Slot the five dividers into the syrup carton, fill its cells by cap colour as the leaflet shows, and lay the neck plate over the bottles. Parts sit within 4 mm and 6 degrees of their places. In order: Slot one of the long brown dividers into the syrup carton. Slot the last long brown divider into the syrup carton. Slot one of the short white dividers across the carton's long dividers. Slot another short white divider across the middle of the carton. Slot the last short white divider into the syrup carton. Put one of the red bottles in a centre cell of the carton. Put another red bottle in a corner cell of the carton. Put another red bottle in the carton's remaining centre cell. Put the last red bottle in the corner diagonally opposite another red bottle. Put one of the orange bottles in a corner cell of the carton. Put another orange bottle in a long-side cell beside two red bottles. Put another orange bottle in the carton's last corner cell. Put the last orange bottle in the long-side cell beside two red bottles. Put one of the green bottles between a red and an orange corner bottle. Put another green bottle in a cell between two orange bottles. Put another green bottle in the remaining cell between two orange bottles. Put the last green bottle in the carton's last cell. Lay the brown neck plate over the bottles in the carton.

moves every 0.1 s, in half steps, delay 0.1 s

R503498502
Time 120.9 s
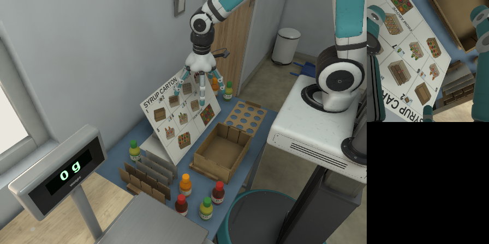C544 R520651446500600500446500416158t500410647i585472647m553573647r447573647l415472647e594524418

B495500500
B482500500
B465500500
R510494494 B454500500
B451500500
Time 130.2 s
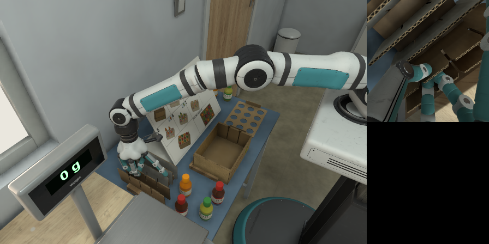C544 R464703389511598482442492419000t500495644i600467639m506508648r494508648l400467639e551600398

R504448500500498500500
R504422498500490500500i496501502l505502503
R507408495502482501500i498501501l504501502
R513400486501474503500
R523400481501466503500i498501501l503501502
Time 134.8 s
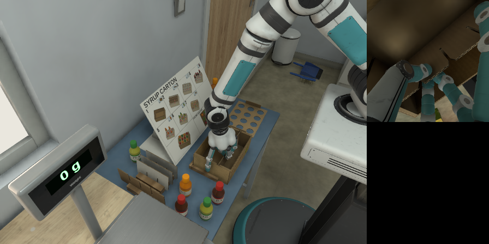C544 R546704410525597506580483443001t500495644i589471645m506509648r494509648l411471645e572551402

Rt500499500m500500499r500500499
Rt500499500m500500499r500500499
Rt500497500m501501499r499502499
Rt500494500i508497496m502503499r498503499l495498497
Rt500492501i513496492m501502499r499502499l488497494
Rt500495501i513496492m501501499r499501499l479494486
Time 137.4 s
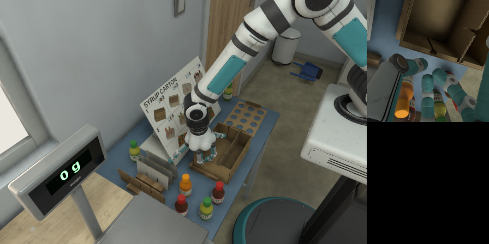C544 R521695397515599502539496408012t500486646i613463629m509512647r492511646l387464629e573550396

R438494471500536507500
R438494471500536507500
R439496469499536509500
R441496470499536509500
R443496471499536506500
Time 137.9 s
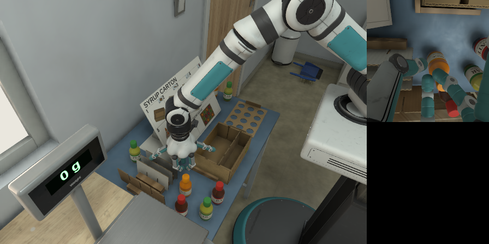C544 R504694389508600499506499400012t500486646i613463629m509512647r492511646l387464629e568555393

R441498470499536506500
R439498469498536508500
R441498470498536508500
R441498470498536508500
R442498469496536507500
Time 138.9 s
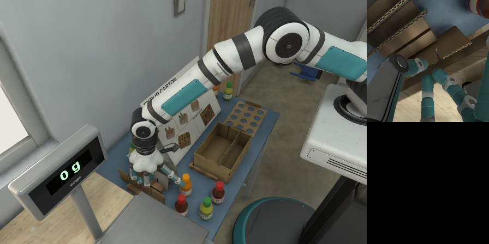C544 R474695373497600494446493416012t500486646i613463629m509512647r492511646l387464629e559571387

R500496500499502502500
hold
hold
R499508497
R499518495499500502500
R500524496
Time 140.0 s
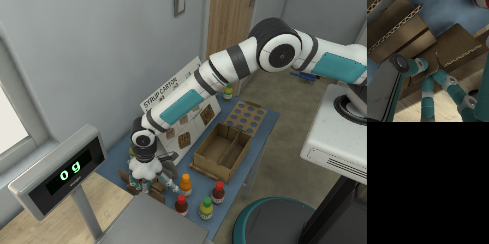C544 R473703372495600493444491418011t500486646i613463629m508511647r492511647l387464629e557577386

Rt500505500m496495500r503496500
R503496502t500505500m496495501r504495501
R503498502t500501500m495494501r505494502
Rt500508495i499500501m494492494r506493494l502500502
Rt500516488i496501504m489486486r511487486l506502505
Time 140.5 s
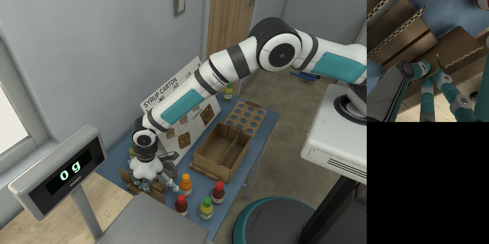C544 R473703373495600493444491418003t500491648i613463629m506507651r493507651l387464629e557577387

Rt500523483i493502506m486482481r514483481
R502486501i493502506m486483483l506502505
R503464499t500520486i494502505m486481484l506502505
R504440500502506501500i494502505r514482485l506502505
R507424500502518501500i494502505l506502504
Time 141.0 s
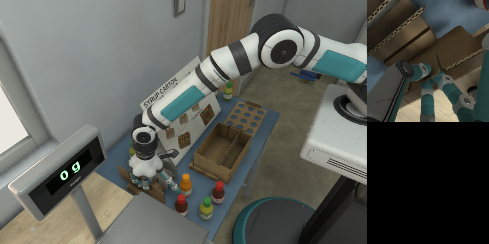C544 R473699373495600493444491418000t500494645i605466636m506507647r494507647l395466636e557575387

R513418498503528499500l506502504
R522418499501534498500l507502504
R531428502501536498500l507502504
R542442508503538499500l507502504
R551456516503538499500l506502503
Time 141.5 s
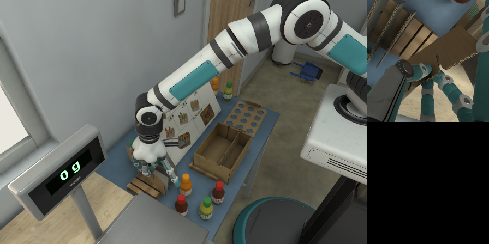C544 R478679373494600496423493437000t500494645i600467640m506507647r494507647l405469642e565560386

R559468523503536499500
R566478529503536499500
R571488537502536501500
R574494543500538500500
R576500549500538500500
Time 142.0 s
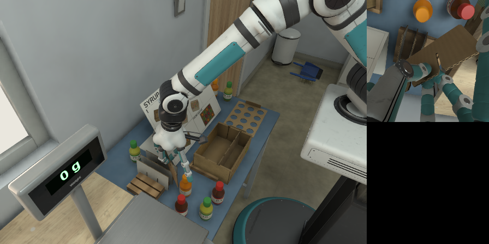C544 R495673381492600500406493467000t500494645i600467640m506507647r494507647l410471645e576546389

R578504552502536501500
R579506555502536501500
R577508559502536501500r513483486l501500501
R573510561502536501500
R571510560503536502500
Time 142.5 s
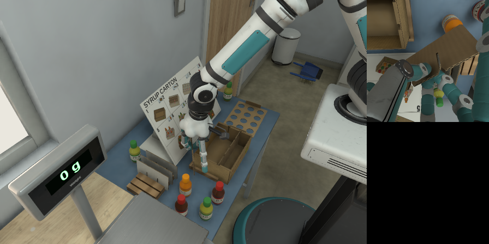C544 R514675396492600504400492500000t500494645i600467640m506507647r494507647l410471645e587537394

R570510559502536504500
R565510556501538503500
R561510554501538503500
R552508549502536504500t500521485l500500499
R546506541502536504500
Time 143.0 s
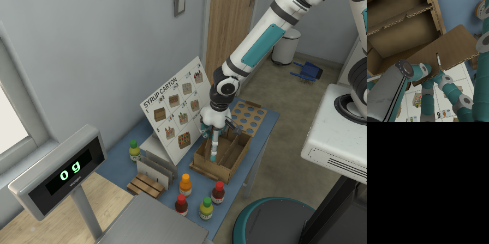C544 R531678411491599508407489534000t500494645i600467640m506507647r494507647l411471646e594532400

R536504530501532503500
R521502519501524503500
R511502509502516501500
hold
hold
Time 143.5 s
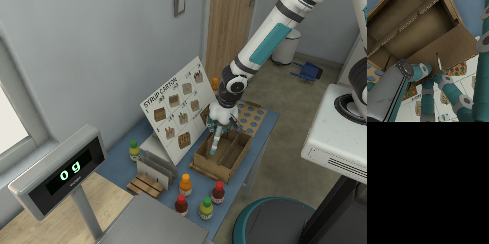C544 R537680417491599511417486554000t500494645i600467640m505507647r494507647l411471645e596531402

hold
R503510502501498503500
R503522502502498504500
R503526499r512483487
R503526499
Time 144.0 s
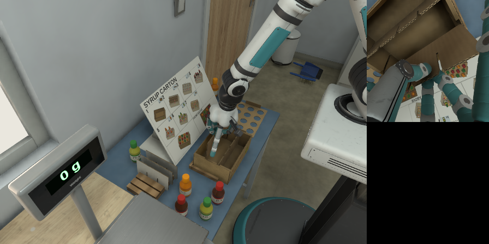C544 R537683417489599512417485553000t500494645i600467640m505507647r494507647l411471645e594532402

R503534499
R502548501
R502566501
R503574502
R504560500
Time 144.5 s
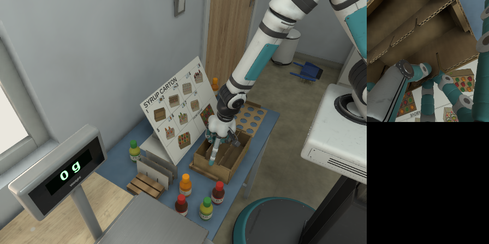C544 R537697417490599512417485553000t500494645i600467640m505507647r494507647l411471645e584539404

R503538499t500516489m489485488r509487490
R503518499t500506496m496495496r503495497
Rt500499500m500501500r500501500
hold
Rt500499500m500500499r500500499
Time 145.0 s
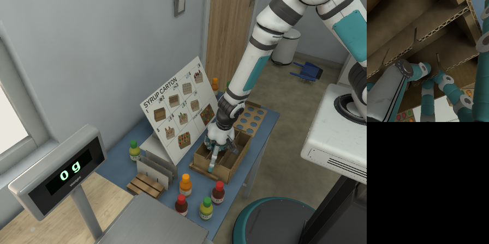C544 R537704417489599512417484553003t500493646i600467640m506509648r493509648l411471645e577546405

Rm500500499r500500499
Rt500497499i501500499m501502499r499502499l498500499
Rt500496499m502503499r498503499
Rt500496500m502502500r498503500
Ri506498496r499502500l491497495
Rt500498501i509497493l488496493
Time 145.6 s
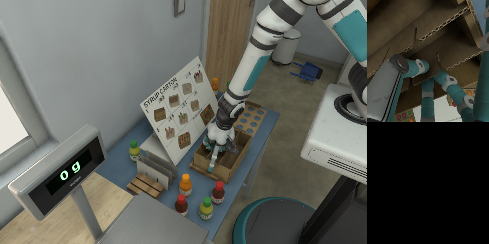C544 R537704417489599512417484553011t500488645i600467639m509511647r491512647l409471644e577546405

Rt500499501i509497492m500500499l484494490
Rt500499501i507498494m499500499r501499499l489496493
Ri505498495r501499500l492497494
Rl494498495
R502496501
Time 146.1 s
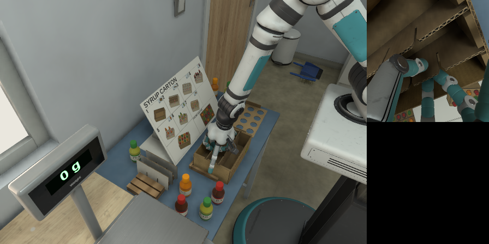C544 R537704417489599512417484553012t500486646i611464630m508511646r492511647l391465633e577546405

R502478501i501500499l497499497
R503460499
R503464499500494500500l499500499
R498478499499486497500
R485484498500476496500
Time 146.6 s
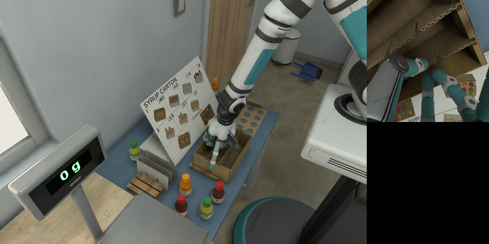C544 R537698417489599512415485550012t500486646i612464629m508512646r492511647l388463629e581542404

R472480493500468496500
R463478481499462495500
R454476468498462496500
R449476461498462496500
R445478456498462496500
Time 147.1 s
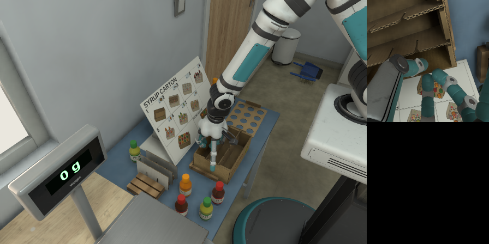C544 R527693412491599508403489522012t500486646i612464629m508512646r492511647l387463629e582541402

R442480452498460496500
R441482450499460497500
R441484450499462497500
R441486450497462498500
R441490454497462498500
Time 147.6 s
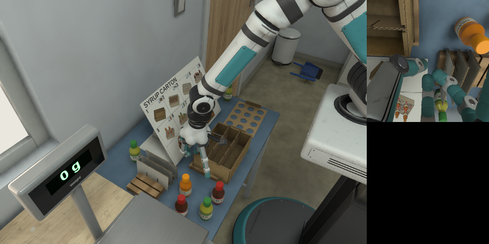C544 R511688398492600504401493486012t500486646i612464629m508512646r492511647l387463629e578544396

R444492458498462499500
R445496463498462499500
R445498471496462500500
R448502481496462500500
R450504490497462501500
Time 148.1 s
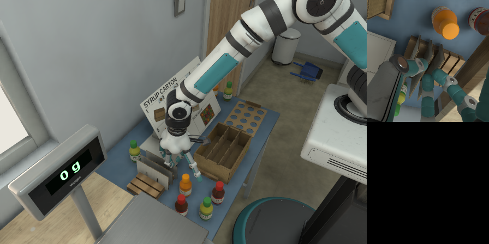C544 R495688388494600498412494453012t500486646i612464629m508512646r492511647l387463629e572551392

R454508499497462501500
R457512510497462501500
R462516526497462501500
R466518538496464502500
R476518541498470503500
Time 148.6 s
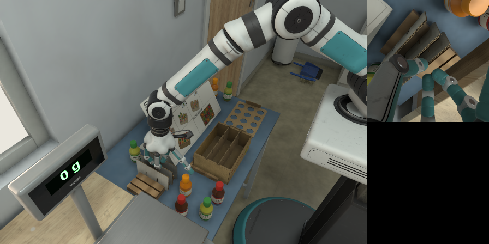C544 R483691390495600494434492425012t500486646i612464629m508512646r492511647l387463629e564561394

R486514536499480502500
R495506520499490502500
hold
R502498501
hold
